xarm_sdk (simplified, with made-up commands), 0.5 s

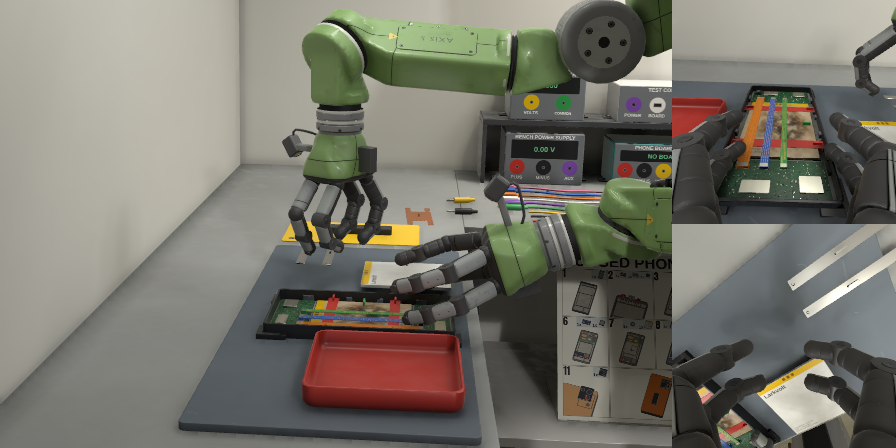R 518 -215 46, 0 -1 -100, -55 -84 1, 46, tips 18 -36 138, 18 26 131, -18 27 131, -18 -26 131. L 425 -43 50, 94 0 -34, 0 -100 1, 88, tips 18 54 147, 18 -50 148, -18 -50 147, -18 54 147. Base. Camera 428 1026 379, 7 -97 -24, -100 -8 1
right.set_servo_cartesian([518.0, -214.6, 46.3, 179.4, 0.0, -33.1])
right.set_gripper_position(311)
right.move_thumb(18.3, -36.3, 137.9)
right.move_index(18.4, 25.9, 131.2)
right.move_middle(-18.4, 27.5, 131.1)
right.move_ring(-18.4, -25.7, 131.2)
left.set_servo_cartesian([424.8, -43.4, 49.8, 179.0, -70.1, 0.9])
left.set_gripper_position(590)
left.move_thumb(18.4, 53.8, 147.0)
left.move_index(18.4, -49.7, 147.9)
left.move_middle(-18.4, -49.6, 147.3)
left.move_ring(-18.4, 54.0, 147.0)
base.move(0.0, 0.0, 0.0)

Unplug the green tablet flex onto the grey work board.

right.set_servo_cartesian([516.6, -159.3, 43.5, 179.7, -0.2, -5.4])
right.set_gripper_position(142)
right.move_thumb(18.3, -23.5, 130.3)
right.move_index(18.4, 14.5, 130.6)
right.move_middle(-18.4, 13.6, 130.7)
right.move_ring(-18.4, -13.9, 130.6)
left.set_servo_cartesian([425.0, -42.5, 49.6, 179.7, -70.2, 0.3])
left.set_gripper_position(654)
left.move_thumb(18.4, 56.9, 147.0)
left.move_index(18.4, -56.1, 146.3)
left.move_middle(-18.4, -55.7, 146.7)
left.move_ring(-18.4, 61.0, 146.0)
base.move(0.0, 0.5, 0.0)
